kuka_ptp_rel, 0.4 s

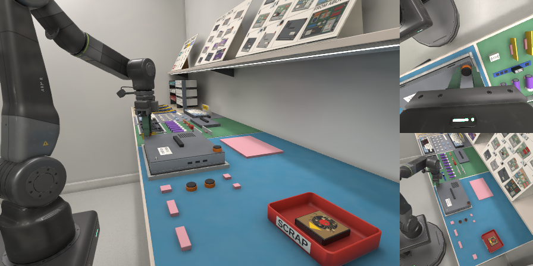R joints -49 14 96 0 69 66, 357 240 65, 0 0 -100, 30 95 0, 24. Torso joints 256. Base. Camera 321 -582 256, 27 93 -24, 96 -29 -3

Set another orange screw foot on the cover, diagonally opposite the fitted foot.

PTP_REL {A1 0.04, A2 -0.12, A3 0.06, A4 0.09, A5 0.05, A6 51.21}
GRIP(20.0)
